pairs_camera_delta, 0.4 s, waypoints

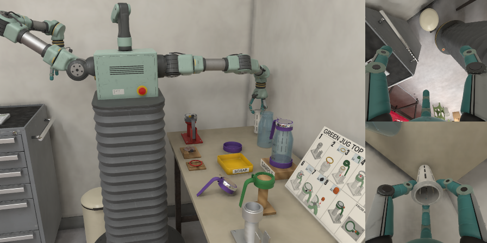R 463 -60 1926, 1 95 32, -41 -29 87, 45, tips 0 -29 145, 27 15 146, -27 15 146. L -645 -250 1701, 1 95 32, 98 -7 17, 142, tips 0 82 147, 71 -41 147, -71 -41 147. Base. Camera 707, -1 -95 -32

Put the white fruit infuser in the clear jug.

R: position x=-1 y=-16 z=-5 grip=-15 thumb thumb_x=+0 thumb_y=+10 thumb_z=-3 index index_x=-16 index_y=-8 index_z=-6 middle middle_x=+16 middle_y=-8 middle_z=-6 | L: position x=+0 y=+0 z=+0 | base forward=+0 left=+0 turn_left=+0.0
